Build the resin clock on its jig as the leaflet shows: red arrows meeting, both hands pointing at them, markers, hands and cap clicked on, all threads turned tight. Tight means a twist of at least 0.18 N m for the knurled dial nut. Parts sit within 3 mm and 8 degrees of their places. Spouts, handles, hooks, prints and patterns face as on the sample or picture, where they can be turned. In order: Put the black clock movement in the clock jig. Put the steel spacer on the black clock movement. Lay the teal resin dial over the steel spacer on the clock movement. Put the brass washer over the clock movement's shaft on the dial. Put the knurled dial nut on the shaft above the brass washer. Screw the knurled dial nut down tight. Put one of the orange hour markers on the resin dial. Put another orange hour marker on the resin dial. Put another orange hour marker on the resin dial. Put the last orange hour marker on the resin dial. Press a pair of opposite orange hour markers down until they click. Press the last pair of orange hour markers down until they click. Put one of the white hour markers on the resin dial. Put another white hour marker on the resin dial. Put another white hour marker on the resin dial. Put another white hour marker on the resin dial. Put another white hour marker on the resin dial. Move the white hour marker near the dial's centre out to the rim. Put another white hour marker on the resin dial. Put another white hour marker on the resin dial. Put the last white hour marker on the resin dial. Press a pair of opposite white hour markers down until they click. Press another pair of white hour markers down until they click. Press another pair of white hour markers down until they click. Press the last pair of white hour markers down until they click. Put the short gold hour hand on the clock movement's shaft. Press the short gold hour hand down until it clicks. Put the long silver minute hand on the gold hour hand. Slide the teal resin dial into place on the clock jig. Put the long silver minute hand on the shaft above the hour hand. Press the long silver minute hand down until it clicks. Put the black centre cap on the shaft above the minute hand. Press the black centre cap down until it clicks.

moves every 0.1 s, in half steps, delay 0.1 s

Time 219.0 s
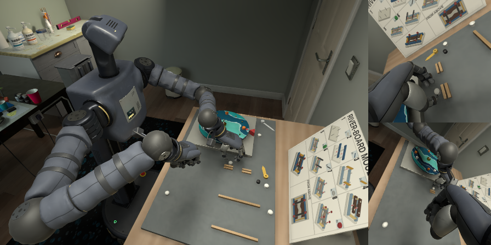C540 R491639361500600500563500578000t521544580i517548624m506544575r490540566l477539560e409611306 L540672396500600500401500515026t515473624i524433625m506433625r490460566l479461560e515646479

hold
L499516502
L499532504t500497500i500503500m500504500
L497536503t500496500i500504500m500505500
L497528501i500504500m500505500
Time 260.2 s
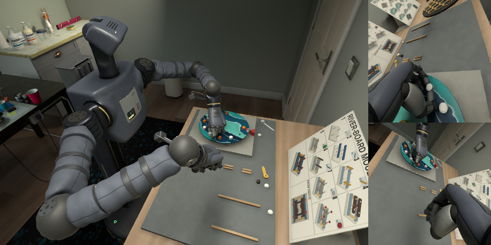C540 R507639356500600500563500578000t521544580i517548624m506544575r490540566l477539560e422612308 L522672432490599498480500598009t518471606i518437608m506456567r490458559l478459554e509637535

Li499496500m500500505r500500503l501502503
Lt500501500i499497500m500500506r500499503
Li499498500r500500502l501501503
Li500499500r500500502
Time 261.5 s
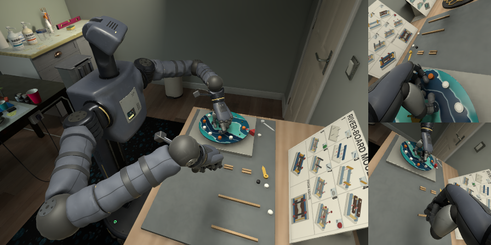C540 R508639356500600500563500578000t521544580i517548624m506544575r490540566l477539560e422612308 L532667435490599496457500590014t517474606i517432608m506457574r490460566l479461560e509634537

L532496510500484500500e506490494
L517500506e506492494
Le505500491
hold
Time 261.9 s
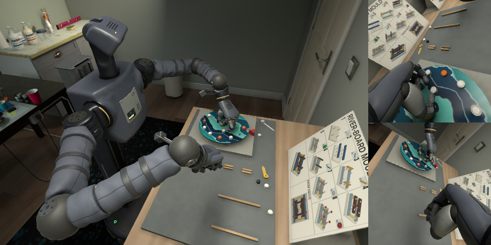C540 R507639356500600500563500578000t521544580i517548624m506544575r490540566l477539560e422612308 L538667436490599495448500586014t517474606i517432608m506457574r490460566l479461560e509632537

L496500501
hold
hold
L498512499
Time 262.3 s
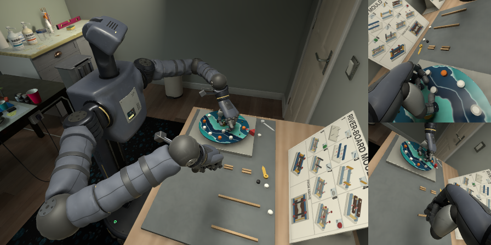C540 R507639356500600500563500578000t521544580i517548624m506544575r490540566l477539560e422612308 L538667436491599495448500586014t517474606i517432608m506457574r490460566l479461560e509632537

L498522499
L496526501
L497522501
L497516501
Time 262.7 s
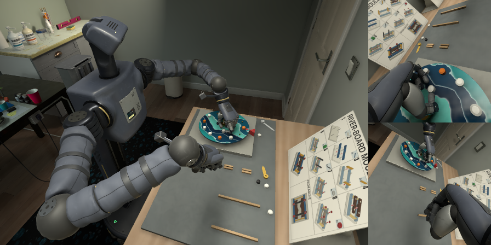C540 R507639356500600500563500578000t521544580i517548624m506544575r490540566l477539560e422612308 L538671436490599495448500586014t517474606i517432608m506457574r490460566l479461560e508634538

L497512501
L497508501501500498500
hold
hold
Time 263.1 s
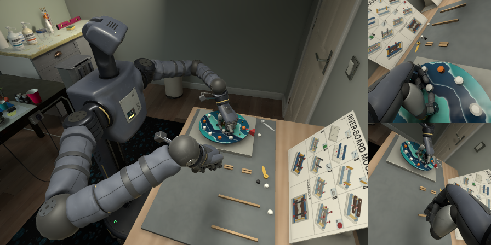C540 R507639356500600500563500578000t521544580i517548624m506544575r490540566l477539560e422612308 L538672436491599495448500586014t518474606i517432608m506457574r490460566l479461560e508635538

Lt500496500i500504500
Lt500495500i500505500
hold
Li501505500
hold
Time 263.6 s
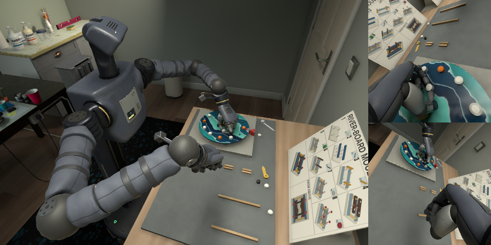C540 R507639356500600500563500578000t521544580i517548624m506544575r490540566l477539560e422612308 L538672436491599495448500586008t518469606i518437607m506457574r490460566l479461560e508635538

Lt500498500i500503500
Lt500499500i499500500
Lt500500499i500502499m500500499l500500499
Lt501498498i501504498m500500497r500500497l500500497
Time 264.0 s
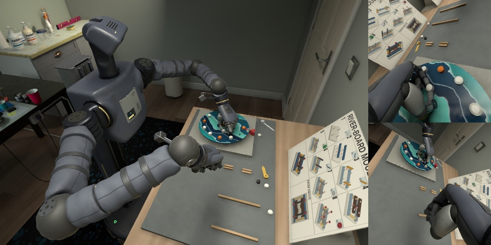C540 R507639356500600500563500578000t521544580i517548624m506544575r490540566l477539560e422612308 L538672436491599495448500586006t518468606i518439607m506457574r490460566l479461560e508635538

L498502499t500496498i501506498l501500497
Lm500500497r500500497
Lt500497499m500500497r500500497l501499498
Lt500499500i500502500m500500497l500500498
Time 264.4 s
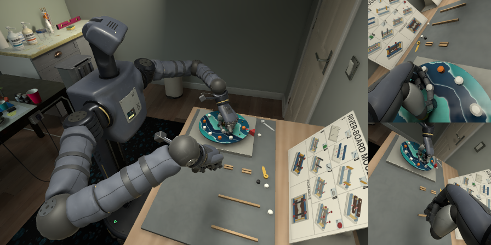C540 R507639356500600500563500578000t521544580i517548624m506544575r490540566l477539560e422612308 L538673436491599495448500586004t518467606i518441607m507456570r490460562l479460556e508635538

Lm500500497r500500497l500500498
Lm500500497r500499498l500500498
Lt500498499i501503499m500499498
Lt500499499l500499499
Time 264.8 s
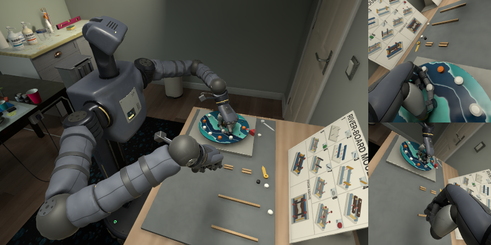C540 R507639356500600500563500578000t521544580i517548624m506544575r490540566l477539560e422612308 L538672436491599495448500586004t518467606i518440608m507456567r491459559l479460554e508635538

hold
Li500503499
L497498501
L497494501
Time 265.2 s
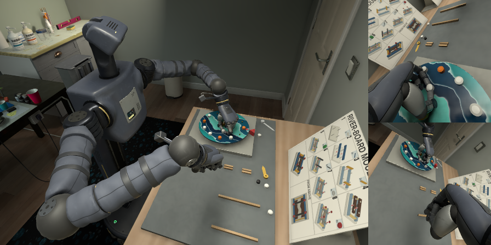C540 R507639356500600500563500578000t521544580i517548624m506544575r490540566l477539560e422612308 L538672436491599495448500586005t518467606i518440608m507456566r490459559l479459553e508635538

L497490501
L497486501
L498478499
L497466503
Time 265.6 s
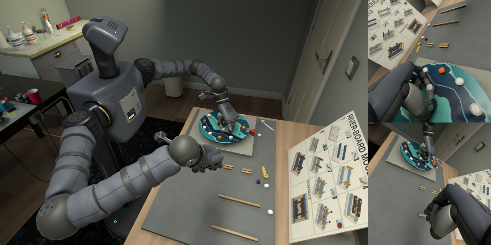C540 R507639356500600500563500578000t521544580i517548624m506544575r490540566l477539560e422612308 L538669436491599495448500586005t518467606i518440608m507456566r490459559l479459553e508634537

L495452522
L494446544
L492462571
L490486591
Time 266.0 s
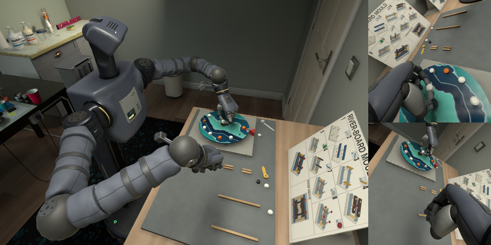C540 R508639356500600500563500578000t521544580i517548624m506544575r490540566l477539560e422612308 L537660442491600495448500586005t518467606i518440608m507456566r490459559l479459553e507630541

L488500601i501504498
L488504601t499499499
L490518591
L489534579i500503498
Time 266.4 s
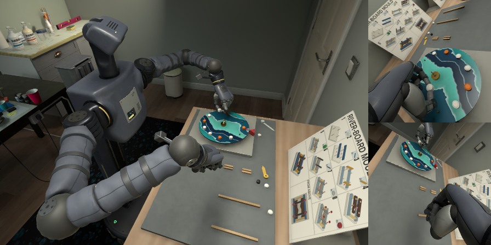C540 R507639356500600500563500578000t521544580i517548624m506544575r490540566l477539560e422612308 L536660465492600495448500586005t518467606i518440608m507456566r490459559l479459553e490625560

L493542548
L498538520
L499524504
hold
